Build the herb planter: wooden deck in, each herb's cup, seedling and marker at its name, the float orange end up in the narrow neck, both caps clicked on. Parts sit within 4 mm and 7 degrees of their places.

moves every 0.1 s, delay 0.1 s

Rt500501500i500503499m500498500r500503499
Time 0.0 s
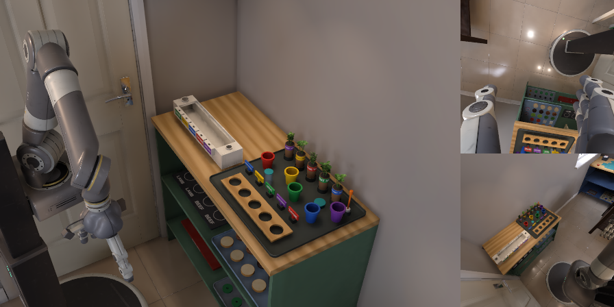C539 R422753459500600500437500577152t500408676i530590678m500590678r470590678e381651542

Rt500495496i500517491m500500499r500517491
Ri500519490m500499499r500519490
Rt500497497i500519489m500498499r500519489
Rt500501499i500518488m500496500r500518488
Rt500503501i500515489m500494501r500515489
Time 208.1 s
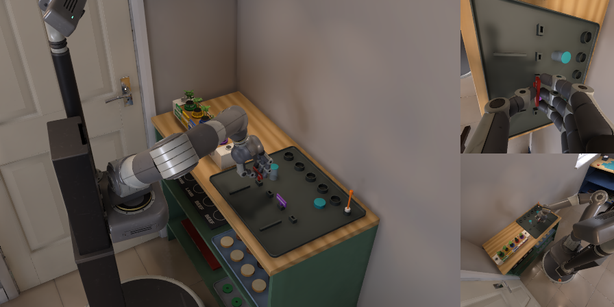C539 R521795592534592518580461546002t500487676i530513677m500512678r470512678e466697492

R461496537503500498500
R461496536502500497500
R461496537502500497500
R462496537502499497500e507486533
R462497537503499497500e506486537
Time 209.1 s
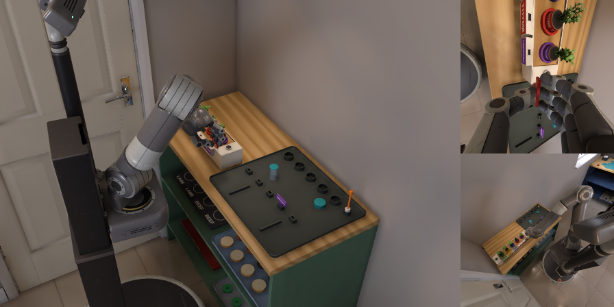C539 R481791634546585525574447542002t500487676i530514678m500512678r470511677e466678536

R480502531e486490539
R483502529502500499500e491495536
R484502529502500498500e501502533
R484503528e512509532
R484504528501499498500e511510533
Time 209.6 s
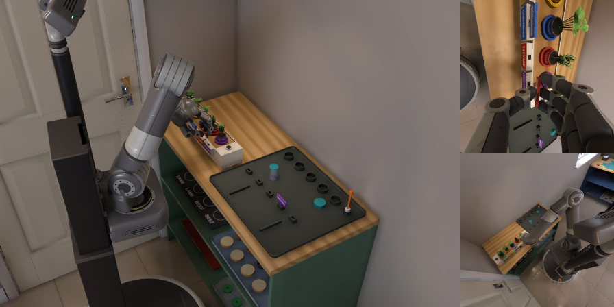C539 R471793651549583527572444541002t500487676i530514678m500512678r470511677e464677557

R487506525502500498500
R489508518
R494506509
R499502503
R500500500
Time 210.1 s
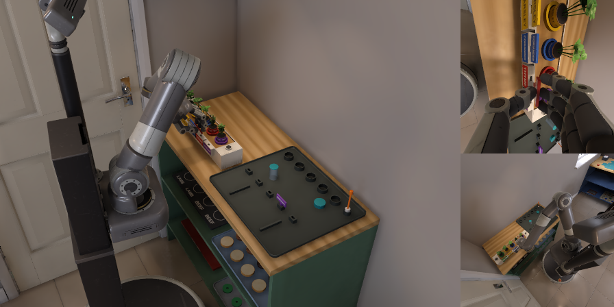C539 R467796659551582528571442540002t500487676i530514678m500512678r470511677e465680568

hold
Ri500496499r500498500
hold
hold
R498502502499498500500
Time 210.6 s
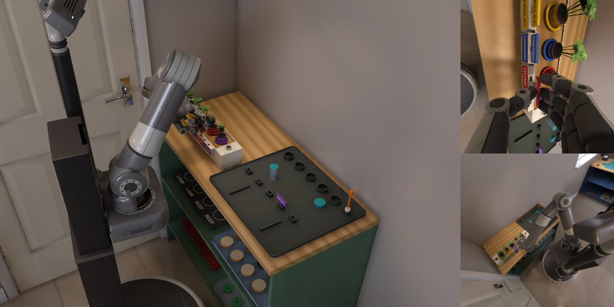C539 R467796659551582528571442540002t500487676i530513678m500512678r470512678e465680568

R496505505498496500500
R496506505
R498506502
R499505500r500496498
R500504500
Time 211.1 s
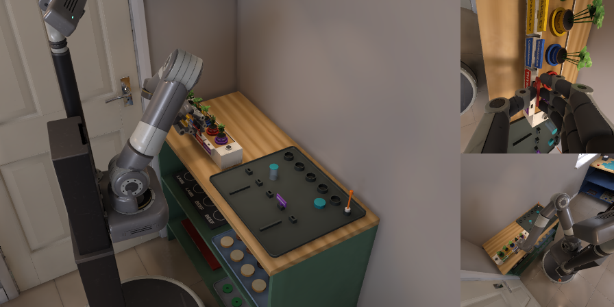C539 R465798661550582529570443543002t500487676i530513678m500512678r470512678e466681571

R501502500499500502500
R501501499498500504500
R501500499498500505500
R501500500497500505500
R501500501497500504500
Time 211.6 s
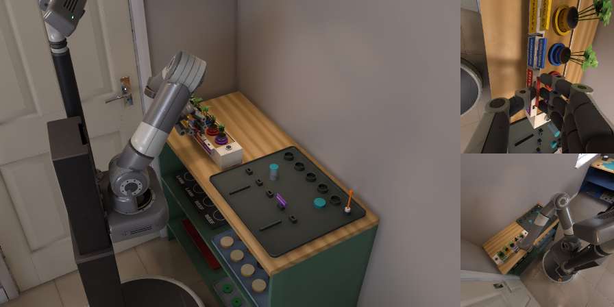C539 R466799660544586526573449545002t500487676i530513678m500512678r470511677e470683570

R501501501498500504500
R501501501498500504500
R502501502498500504500
R503501502r500498500
R505502502500500499500
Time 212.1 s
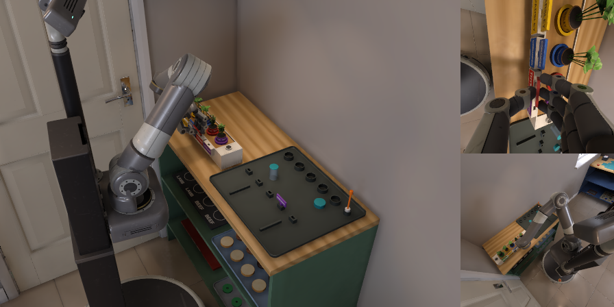C539 R466800661539589523576455547001t500487676i530513678m500512678r470511677e473685569

R506503502
R505504503
R504504502
hold
Ri500495498m500494498r500496498
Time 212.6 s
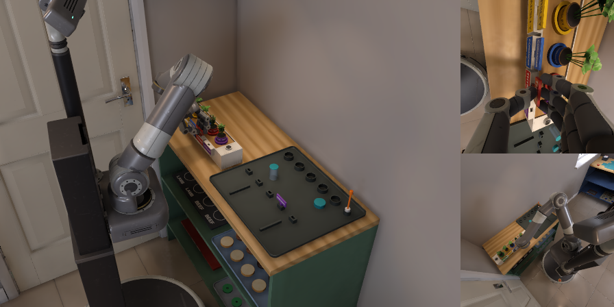C539 R468801662540589523576455547002t500488676i530514678m500513679r470513678e473685570

R500500499
hold
R502502501
R503505501
R503507501500500500500
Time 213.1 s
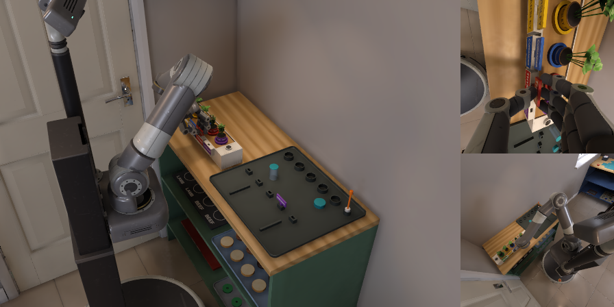C539 R469801662540589523576455547002t500488676i530514678m500513679r470513678e473686570

R503507501500500501500
R502504501
hold
hold
Rt500505498i500496498m500495498
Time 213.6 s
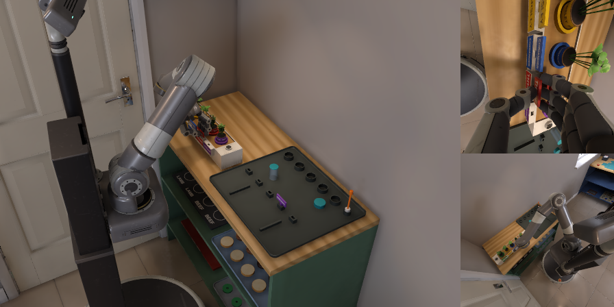C539 R469804663538590522576456547002t500488676i530514678m500513679r470513678e475687571

Rt500502499i500499499m500498499r500499499
Rt500499500i500501500m500501500r500501500
Rt500498500i500502500m500502500r500502500
Rt500497500i500503500m500503500r500503500
Rt500496500i500504500m500504500r500504500
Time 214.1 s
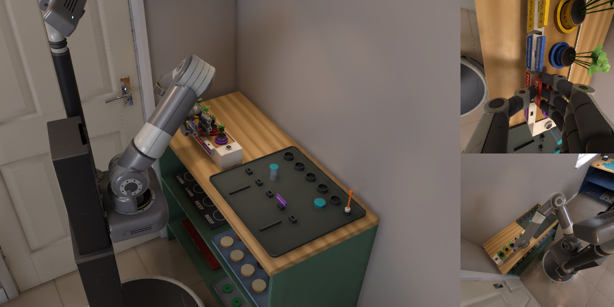C539 R469804663539589522576455547006t500486676i530517678m500516679r470515678e475687571

Rt500492500i500505500m500505499r500505500
Rt500494500i500502500m500503499r500503500
Rr500501500
Ri500499500
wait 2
R499489499t500499500i500501500r500501500e499497495
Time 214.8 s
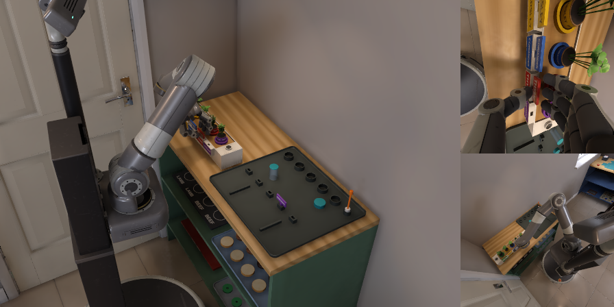C539 R469804663539589523576455547017t500479676i530520678m500520678r470519678e475687572

R497479497e495492488
R496474489499500501500
R496476481
R502483472499500501500e485484466
R509490466499501502500e491489461
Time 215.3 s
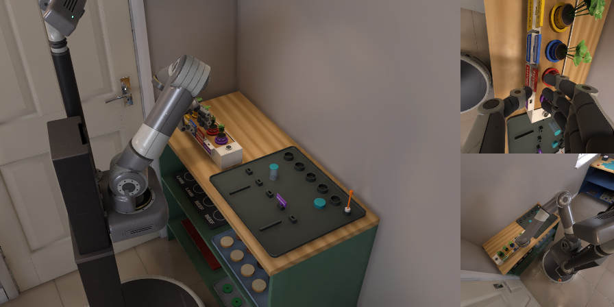C539 R468794658538590522576456547018t500478676i530520678m500520678r470520678e471682563

R513494462499501502500e509502457
R515495461499500502500e525515454
R517495460499500502500e525519451
R520496459499501502500e514516449
R524498458498501501500e505514448
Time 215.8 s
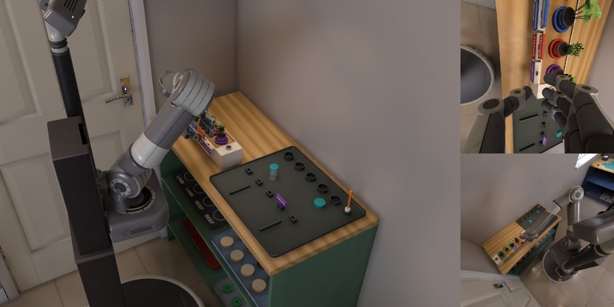C539 R475789638535591521578459548018t500478676i530520678m500520678r470520678e476684538

R530500459498501502500
R536503461498501503500
R540506463
R542508466498500502500
R543508468498500502500
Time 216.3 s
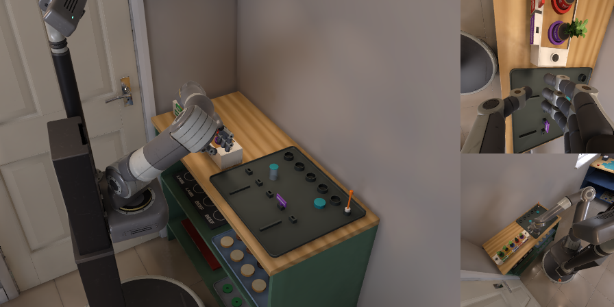C539 R492790615531593519580463548018t500478676i530520678m500520678r470520678e477693509

R544508468498501502500e496514472
R543508467e496514476
R544508468499501501500e495513479
R544508468498501501500e497512483
R543508468498501502500
